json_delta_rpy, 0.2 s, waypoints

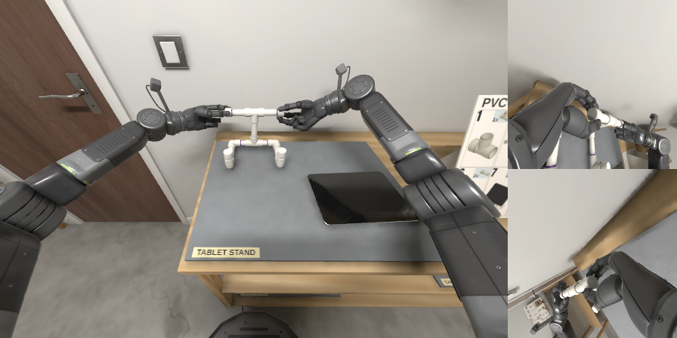R 698 -90 147, 0 100 -1, 48 -1 -88, 19, tips 15 29 124, 24 63 125, 5 63 124, -10 43 56, -22 41 51. L 695 89 149, 1 -100 1, -96 -1 28, 18, tips 15 -30 124, 24 -62 125, 6 -64 124, -10 -43 56, -22 -41 51. Base. Head 0 35. Camera 169 0 410, 71 0 -71, 0 -100 0

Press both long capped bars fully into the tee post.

{"right": {"position": {"x": -0.6, "y": 11.6, "z": 0.7}, "rotation": {"roll": 0.2, "pitch": 0.0, "yaw": 0.3}, "grip": 0.04, "thumb": {"thumb_x": 2.7, "thumb_y": 21.9, "thumb_z": -7.6}, "index": {"index_x": -2.0, "index_y": -12.2, "index_z": -4.3}, "middle": {"middle_x": 0.0, "middle_y": -10.2, "middle_z": -4.2}, "ring": {"ring_x": -0.5, "ring_y": -0.5, "ring_z": -0.4}, "little": {"little_x": 0.7, "little_y": -0.9, "little_z": 0.8}}, "left": {"position": {"x": -0.8, "y": -11.7, "z": -0.4}, "rotation": {"roll": 0.0, "pitch": 0.0, "yaw": -0.4}, "grip": 0.04, "thumb": {"thumb_x": 1.4, "thumb_y": -21.9, "thumb_z": -7.6}, "index": {"index_x": -1.8, "index_y": 10.1, "index_z": -3.1}, "middle": {"middle_x": -0.3, "middle_y": 11.5, "middle_z": -4.4}, "ring": {"ring_x": 0.1, "ring_y": 0.3, "ring_z": 0.0}, "little": {"little_x": 0.4, "little_y": 0.0, "little_z": 0.1}}, "head": {"pan": -0.2, "tilt": 0.1}}
